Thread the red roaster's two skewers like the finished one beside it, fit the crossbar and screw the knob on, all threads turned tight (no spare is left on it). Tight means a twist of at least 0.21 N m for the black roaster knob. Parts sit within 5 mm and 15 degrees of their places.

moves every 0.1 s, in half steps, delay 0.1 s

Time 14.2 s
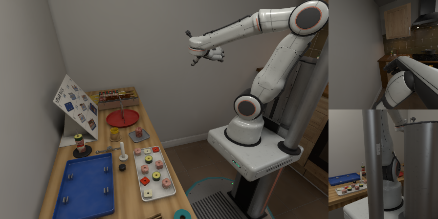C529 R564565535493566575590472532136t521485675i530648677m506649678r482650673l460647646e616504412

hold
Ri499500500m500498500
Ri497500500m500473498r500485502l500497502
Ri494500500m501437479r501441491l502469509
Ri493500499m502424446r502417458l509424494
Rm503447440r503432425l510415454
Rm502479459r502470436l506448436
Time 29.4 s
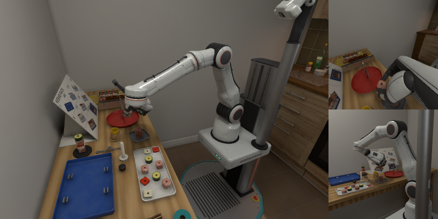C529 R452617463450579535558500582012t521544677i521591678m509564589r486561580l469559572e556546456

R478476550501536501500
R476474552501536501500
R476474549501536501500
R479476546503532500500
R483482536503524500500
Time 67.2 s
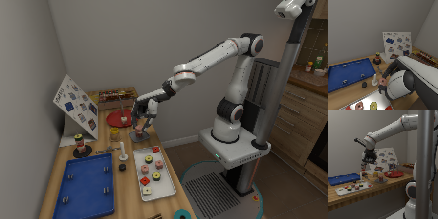C529 R474610419481590460411501546007t521556676i522604678m509564590r486560580l469560572e608536482

R460460578501482501500
R462464576501482501500
R463470578501482501500
R462476579501482501500
R459480582500482503500
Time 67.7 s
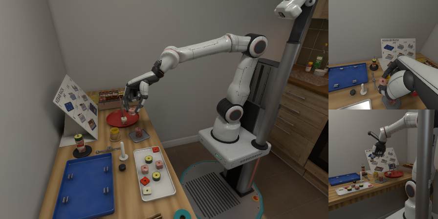C529 R464600440488590457404501529007t521556676i522604678m509564590r486560580l469560572e605536476

R458486586500480503500
R456494591501480501500
R454502594501480501500
R455508592499480501500
R454514594499478501500
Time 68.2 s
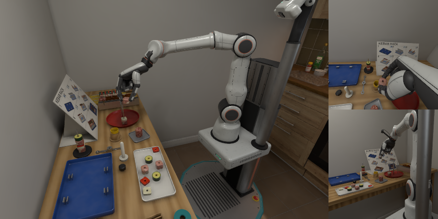C529 R453598462495590456401500512007t521556676i522604678m509564590r486560580l469560572e591535476

R454516594501478501500
R454516594501480501500
R455514592500480500500
R455516592499480501500
R455516592499480501500t500507498i501491499m500500499r499501499
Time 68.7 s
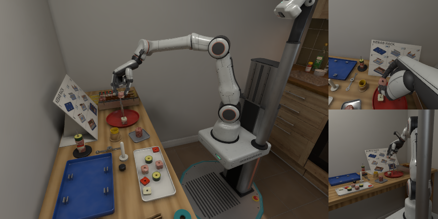C529 R439602491505590456401501489007t521556676i522604678m509564590r486560580l469560572e561543489

R456514588500480500500
R459512585501482501500
R466512572500484503500
R471510560499486501500
R473508552500488500500
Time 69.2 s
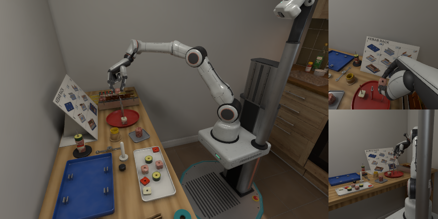C529 R428606514512590457404500471007t520555676i522603678m509564589r485561579l469560572e539561506

R479506543500492500500
R485502530500494500500
R495500514
R500498503
hold
